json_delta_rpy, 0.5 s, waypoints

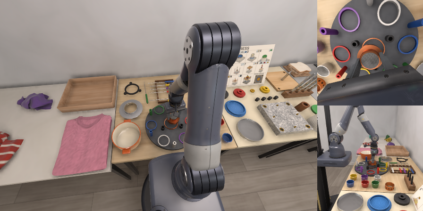R 399 6 90, -8 -1 -100, -14 99 0, 55. Base. Head -7 54. Camera 13 145 764, 58 -7 -81, -12 -99 0

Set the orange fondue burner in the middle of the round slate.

{"arm": {"position": {"x": -12.4, "y": 11.8, "z": -21.7}, "rotation": {"roll": -0.4, "pitch": 1.1, "yaw": -0.5}, "grip": 0.41}}
